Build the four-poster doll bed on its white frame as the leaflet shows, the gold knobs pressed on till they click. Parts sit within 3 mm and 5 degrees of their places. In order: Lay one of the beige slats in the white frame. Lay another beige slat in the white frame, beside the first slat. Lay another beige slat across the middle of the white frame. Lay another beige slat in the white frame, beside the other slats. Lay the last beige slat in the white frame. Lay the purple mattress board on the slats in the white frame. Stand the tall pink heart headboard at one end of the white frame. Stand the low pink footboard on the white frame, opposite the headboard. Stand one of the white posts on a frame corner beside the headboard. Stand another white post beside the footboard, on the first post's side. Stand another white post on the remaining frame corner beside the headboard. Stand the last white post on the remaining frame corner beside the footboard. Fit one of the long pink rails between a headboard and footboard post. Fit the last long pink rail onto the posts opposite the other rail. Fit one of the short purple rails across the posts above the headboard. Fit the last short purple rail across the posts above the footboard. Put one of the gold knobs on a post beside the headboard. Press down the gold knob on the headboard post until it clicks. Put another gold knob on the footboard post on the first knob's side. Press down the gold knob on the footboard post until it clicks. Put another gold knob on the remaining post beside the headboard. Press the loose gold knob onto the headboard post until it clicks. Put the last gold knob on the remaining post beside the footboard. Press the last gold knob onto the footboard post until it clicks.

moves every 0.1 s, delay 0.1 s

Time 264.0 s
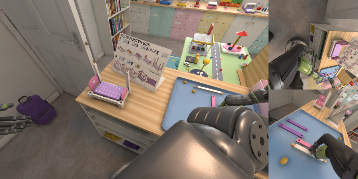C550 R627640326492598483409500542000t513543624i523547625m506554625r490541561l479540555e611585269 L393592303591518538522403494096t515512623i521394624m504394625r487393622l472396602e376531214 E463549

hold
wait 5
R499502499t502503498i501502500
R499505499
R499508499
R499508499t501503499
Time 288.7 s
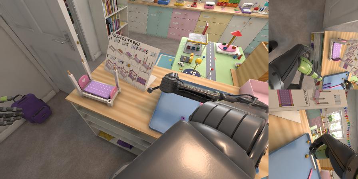C550 R563630370553584513501484599000t516543624i524553625m505550625r490541561l478540555e603588299 L394583305583540540548413488096t515512623i521394624m504394625r487393622l472396602e379520209 E463549

R551501511496514509500t500503499m501499499
R553502511496513509500
R553503510496512508500
R553503509497510506500
R552504509498507504500e503497495
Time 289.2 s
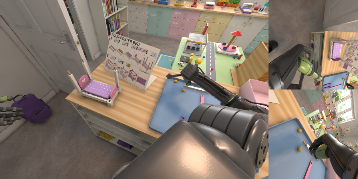C550 R594633376536593491530497595000t516543624i524553625m506550625r490541561l478540555e606590289 L394583305583540540548413488096t515512623i521394624m504394625r487393622l472396602e379520209 E463549

R546507508499504503500e503496497 L500499498
R538509507500502501500e502498498
R526511503
R514511501
R505507500m499499500
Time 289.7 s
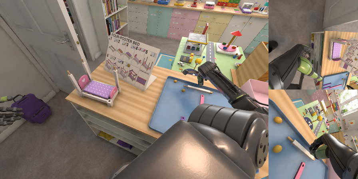C550 R614638380532594487536501593000t516543624i524553625m506550625r490541561l478540555e606589288 L394583305583540540548413489096t515512623i521394624m504394625r487393622l472396602e379520209 E463549

Rt500502499
hold
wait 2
Rt500503499
R499498498 L501499498
R498498497 L501499497
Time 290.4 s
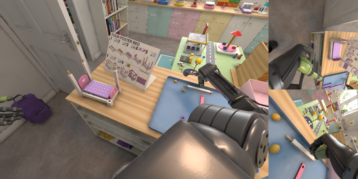C550 R615640380532594488536500593000t516543623i524553625m505550625r490541561l478540555e606589288 L394583305583540540548413489096t515512623i521394624m504394625r487393622l472396602e379520209 E463549

hold
L499499498
Rt500503500m501499499
hold
R499500498
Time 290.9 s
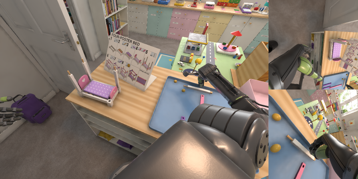C550 R615640380532594488536500593000t516543624i524553625m506550625r490541561l478540555e606590288 L394583304583540540548413489096t515512623i521394624m504394625r487393622l472396602e379520209 E463549

R499503497
R499504497500501501500t500503499
R500503498
R500504499500500500500
R499506499
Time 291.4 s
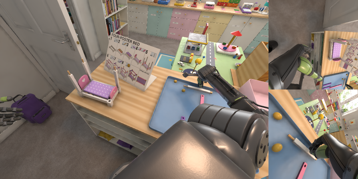C550 R615642379532594487536500593000t516544624i524553625m506550625r490541561l478540555e606590287 L394583304583540540548413489096t515512623i521394624m504394625r487393622l472396602e379520209 E463549

R499507499
R500505499
R500502499t500502499
R500501498m499499500
hold
hold
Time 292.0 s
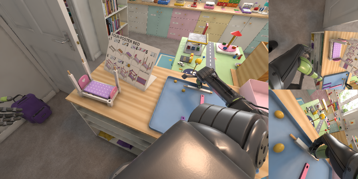C550 R614645380532594488536500593000t516543624i523553625m505550625r490541561l478540555e605592288 L394583304583540540548413488096t515512623i521394624m504394625r487393622l472396602e379520209 E463549

hold
Rm500499499
R497500495
R493500492
R492500491
R492500492
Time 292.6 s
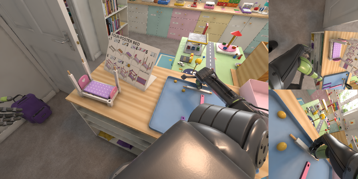C550 R613645378532594488536500593000t516543624i523553625m505550625r490541561l478540555e605592287 L394583304583540540548413488096t515512623i521394624m504394625r487393622l472396602e379520209 E463549

R495497494
R498494497
R498490500t500497499i500502500m500504500r500500501l501499501
R496489502t500488501i501510501m501512501r500499503l501499503
R494494502t500482500i501512500m501514500r500499505l501498503
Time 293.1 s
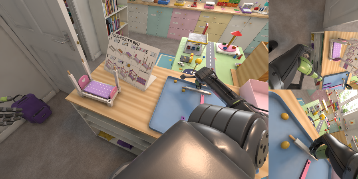C550 R610642377532594487536500593000t516540623i524555625m506554625r490541562l479540556e605592286 L394583304583540540548413489096t515512623i521394624m504394625r487393622l472396602e379520209 E463549

R494500503i500513500m501515500l500499503
Rt500491500m500509500
R499500500t499497500
Rl500501501
hold
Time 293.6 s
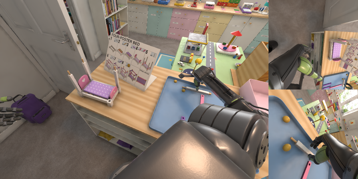C550 R609643378532594487536500593028t515525624i524568625m506568625r490540566l479539559e605592287 L394583304583540540548413489096t515512623i521394624m504394625r487393622l472396602e379520209 E463549

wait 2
R499501497500499500500
R499504496e502499497
R499507497501499500500e501499498
R500508498e499502499
R500509499500500500500
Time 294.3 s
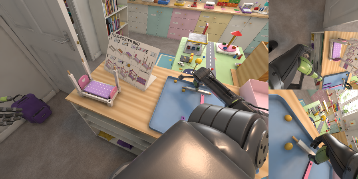C550 R608645377532594488535500594028t515525624i524568625m506568625r490540566l478539560e605592286 L394583304583540540548413488096t515512623i521394624m504394625r487393622l472396602e379520209 E463549

R499509499
R500506499
R500505498
hold
hold
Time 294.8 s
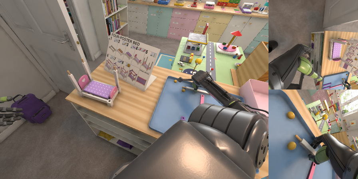C550 R608649377532594488535500594028t515525624i524568625m506568625r490540566l478539560e604593287 L394583304583540540548413489096t515512623i521394624m504394625r487393622l472396602e379520209 E463549

hold
Rt500504500i500496500m500495500
hold
Rt500504500i500496500m500495500
Rt500503500i500496500m500495500
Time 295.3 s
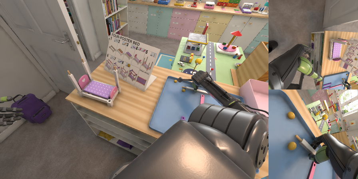C550 R608649377532594488535500594021t515529624i523565625m506564625r490540566l478539560e604594287 L394583304583540540548413488096t515512623i521394624m504394625r487393622l472396602e379520209 E463549

Rt500503500i500496500m500495500
Rt500503500i500495500m500495500
Rt500499500i500495500m500500499
Ri500495500m500500499
Ri500495500
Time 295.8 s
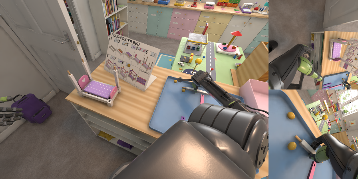C550 R608649378532594488535500594016t515529624i523561626m506561625r490540566l478539560e604594287 L394583304583540540548413488096t515512623i521394624m504394625r487393622l472396602e379520209 E463549

R500501498t500505499i500499499m500497499
Rt501510498i500498499m500495499r500500497l501500498
hold
Ri500497499r500500497l501500497
Rr500500497l501500497
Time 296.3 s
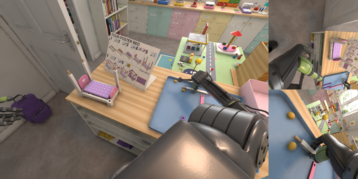C550 R608649378532594488535500594014t515531624i524560625m506560625r490540564l479539558e604594287 L394583304583540540548413488096t515512623i521394624m504394625r487393622l472396602e379520209 E463549

R500499498r500500497
R500492498r500500497l500500498
R500482499t501506498i499498499r500500497l500500498
R500469499t500505499m500497499r500501498
R500459499501500501500l500501499
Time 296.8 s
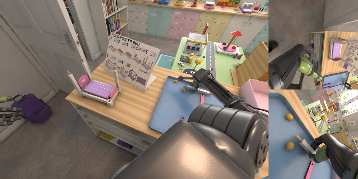C550 R608644377532594488535500594014t516531624i524560625m506560625r490540559l479540554e605593286 L394583304583540540548413489096t515512623i521394624m504394625r487393622l472396602e379520208 E463549

R500452499501500503500r500502500
R498448499501500505500t500506499r500502500e506487502
R493447500502500507500i500498500e505489504
R486450500503500509500t500507498e502493507
R474458502504500511500t500508498i500496499m500495498r499500499l500501499e498497511
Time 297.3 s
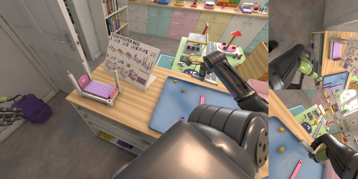C550 R606618378523597492534500594015t515531624i523560625m507560625r490542559l479540554e608587287 L394583304583540540548413488096t515512623i521394624m504394625r487393622l472396602e379520209 E463549

R464466504505501513500t500509498r499500498e496498514
R457478506505501514500t500507498
R453488506505500515500t500506498i500497499
R451494506505500515500r500500501l501499500
R450496506505500514500l501499501
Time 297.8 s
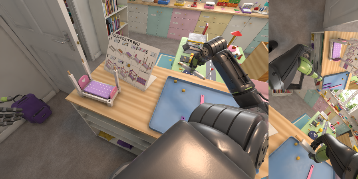C550 R583606381498600501535500594014t515530624i524560625m507559625r490542557l478541552e606587293 L394583304583540540548413489096t515512623i521394624m504394625r487393622l472396602e379520209 E463549

R450497505506500514500e493504510
R451497505506500515500i499498500e493505509
R451498505506500515500t501508498m499496498e492506510
R450498504506500515500i499497499m499495498
R450498501505500515500t501509498r500500499l500501499
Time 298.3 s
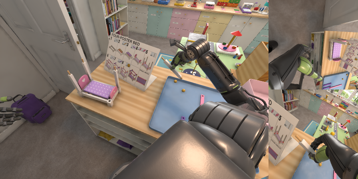C550 R555605386471595511535500594014t516530624i524560626m506559625r490542559l479541553e602590299 L394583304583540540548413489096t515512623i521394624m504394625r487393622l472396602e379520208 E463549

R450498497505500515500
R451498493506500515500t500509498r500501498
R451498488506500515500t500507498m500496498l500500499
R452498482506500515500t500506499
R454499478506500515500i500498500r500499501l501500500
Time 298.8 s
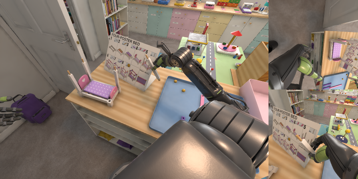C550 R526604383446582520535500594014t516530624i524560625m506559625r490543557l478541552e594598302 L394583304583540540548413489096t515512623i521394624m504394625r487393622l472396602e380520208 E463549

R456499474506499515500l501500501e481526487
R456499472506499515500r500499502e479526484
R456500471505500515500e474528482
R456500471505500515500
R457500472505500514500
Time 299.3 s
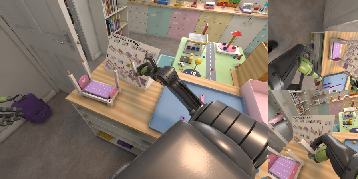C550 R501603369426561528535500594014t516530625i524560626m506559625r490542559l479541553e583613295 L394583304583540540548413488096t515512623i521394624m504394625r487393622l472396602e380520208 E463549

R457500472505500514500
R456500471505499513500
R456501471505499511500e462520471
R457504472503500509500e462516470
R459509473502500507500e469510475
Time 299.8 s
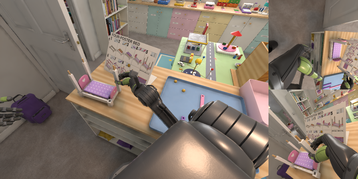C550 R476603355414540532535500594014t516530625i524560626m506559625r490542559l479541553e562627280 L394583304583540540548413488096t515512623i521394624m504394625r487393622l472396602e380520209 E463549

R466516478502500504500e487504486
R476523484501500502500e500500494
R488523491e505499496
R497519496500499501500e508499499
R501510499e507499502
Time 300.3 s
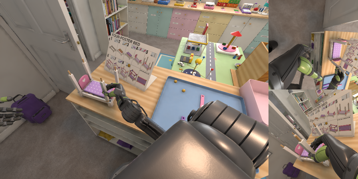C550 R462613346412535533536500593014t516530625i524560626m506559625r490542559l479541553e555630272 L394583304583540540547413488096t515512623i521394624m504394625r487393622l472396602e380520209 E463549

Re503499502
R501499500
hold
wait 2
R502499500
R503499501
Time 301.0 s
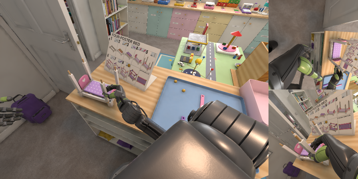C550 R462615346412534533535500594014t516530625i524560626m506559625r490542559l479541553e557629272 L394583304583540540547413488096t515512623i521394624m504394625r487393622l472396602e380520209 E463549

hold
hold
hold
R503498503502499500500
R505497505504499500500
R505497504
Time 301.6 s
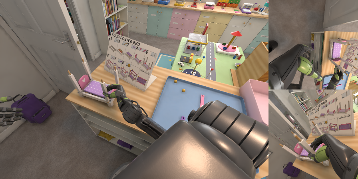C549 R463615347412534533534498594014t516530625i524560626m506559625r490542559l479541553e559629273 L394583304583540540547413488096t515512623i521394624m504394625r487393622l472396602e380520209 E463549

hold
hold
hold
R501500501
R502501502
R503501502
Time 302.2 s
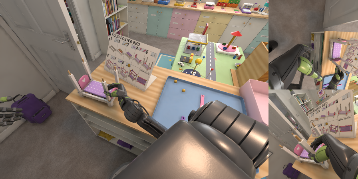C550 R464615348412533533534497594014t516530625i524560626m506559625r490542559l479541553e559629274 L394583304583540540547413488096t515512623i521394624m504394625r487393622l472396602e380520209 E463549

R502501500500499500500
R501501499
R501502500
R501502500
R501502500
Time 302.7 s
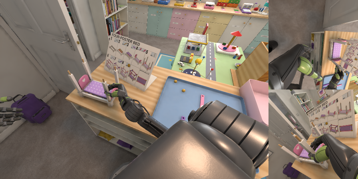C550 R464616349411533532533497594014t516530625i524560626m506559625r490542559l479541553e560628274 L394583304583540540547413488096t515512623i521394624m504394625r487393622l472396602e380520209 E463549

R501502499
R501502499
hold
R501500500
hold
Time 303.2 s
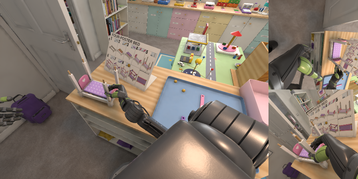C550 R464617349411533532533497594014t516530625i524560626m506559625r490542559l479541553e560628273 L394583304583540540547413488096t515512623i521394624m504394625r487393622l472396602e380520209 E463549

hold
R501502499
R501505499500501500500
R501506499e501500498
R501505500e502499500
R501503500e501500499
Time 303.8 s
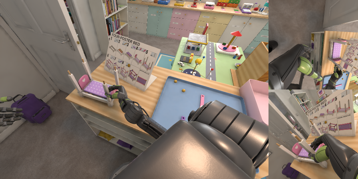C550 R464619349412533533534497594014t516530625i524560626m506559625r490542559l479541553e560629272 L394583304583540540547413488096t515512623i521394624m504394625r487393622l472396602e380520209 E463549

R502501500t499505499m500498499
Rt500502500i500499500m500499500
R501500499t500499500i500501500m500501500
Rt500497500i500503500m500503500
Rt500495500i500506500m500505500
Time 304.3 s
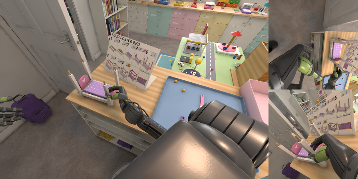C549 R464620349412533533534497594016t516529625i524560626m507560625r490542559l479541553e560629272 L394583304583540540547413488096t515512623i521394624m504394625r487393622l472396602e380520209 E463549

Rt500494500i500508500m500508500r500499503l500498502
R501499500t500498500r500499505l500498503
Rl500499502
Ri500500499r500500504l500500502
hold
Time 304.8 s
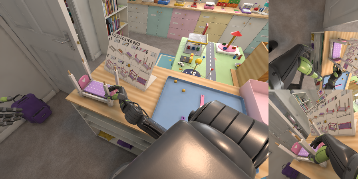C550 R464621349412533533534497594029t516525625i524569626m507568625r490541563l478540556e560629272 L394583304583540540547413488096t515512623i521394624m504394625r487393622l472396602e380520209 E463549

Rt499500500r500500502l500500502
hold
Rl501500502
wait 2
R509497498l500500501
R519495497i500501500m500501500
R531496500500500499500
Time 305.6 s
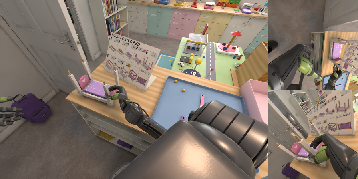C550 R465620348412533533534497594028t515525625i524568625m507568625r490541566l479540559e562628271 L394583304583540540547413488096t515512623i521394624m504394625r487393622l472396602e380520209 E463549

R539498504499500497500
R544499508498500492500e544479514
R546501512498501487500e545474523
R541501514497502484500e538473526
R534501513496502482500e528475527
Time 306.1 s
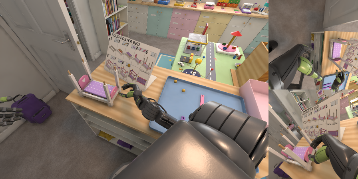C549 R486620351417544533534495594029t515525625i524569625m507569625r490541566l478540559e582619276 L394583304583540540548413488096t515512623i521394624m504394625r487393622l472396602e380520209 E463549

R529501511496501482500e521478527
R526501509496501482500e516479526
R524501509496500482500e515476528
R524500510494498483500
R525501511493498483500
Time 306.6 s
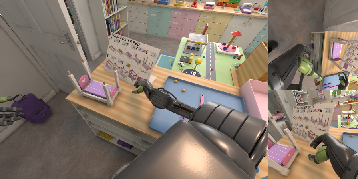C550 R502622357437572529533491594029t515525625i524569625m507569625r490541566l478540559e594606290 L394583304583540540548413488096t515512623i521394624m504394625r487393622l472396602e380520209 E463549

R524501510493498483500
R524501510493497483500
R524501510492496484500e510467523
R524502509491495485500e509465520
R525502509490494486500
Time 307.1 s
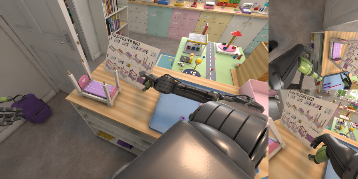C550 R516624362461591515525495597029t515525625i524569625m507569625r490541566l478540559e600589303 L394583304583540540548413488096t515512623i521394624m504394625r487393622l472396602e380520208 E463549

R525501508490493486500
R525502506490492487500
R525502505490491488500
R525502503489490490500
R526502502488489492500
